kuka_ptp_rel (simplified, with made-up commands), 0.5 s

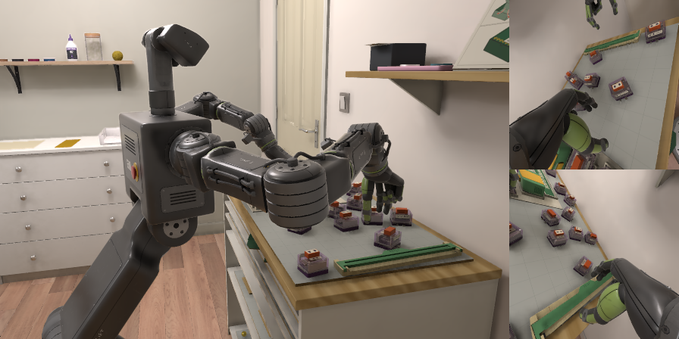R joints 104 89 -96 119 87 -61 12, 422 -357 1001, 0 -1 -100, 94 35 0, 66, tips 15 6 125, 24 87 125, 6 88 125, -10 40 66, -21 39 59. L joints 103 38 -103 122 75 -49 37, 404 24 966, 0 1 -100, -58 82 1, 63, tips 15 -8 124, 24 -86 126, 7 -86 125, -10 -40 66, -22 -39 60. Torso joints 395. Base. Camera -257 -1013 1339, 46 85 -24, 88 -48 -1

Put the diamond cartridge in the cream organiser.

R: PTP_REL {A1 0.16, A2 -0.08, A3 0.14, A4 0.12, A5 0.01, A6 -0.28, A7 0.20}
R: GRIP(66.4)
L: PTP_REL {A1 -3.20, A2 -16.90, A3 1.86, A4 -9.70, A5 1.49, A6 2.06, A7 -3.99}
L: GRIP(63.8)
SET_torso({t1 -1.1})
